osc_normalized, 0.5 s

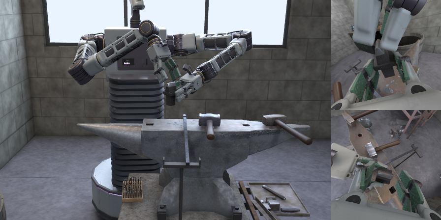R 614 139 1004, 44 35 -83, 63 -78 0, 66. L 613 160 926, 60 -73 -32, -78 -63 0, 49. Camera 2102 -12 1310, -95 9 -29, 9 100 1

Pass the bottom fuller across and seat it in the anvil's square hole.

[0.059, 0.048, -0.111, 0.000, 0.000, 0.000, -0.17, 0.000, 0.000, 0.000, 0.000, 0.000, 0.000, 0.29]
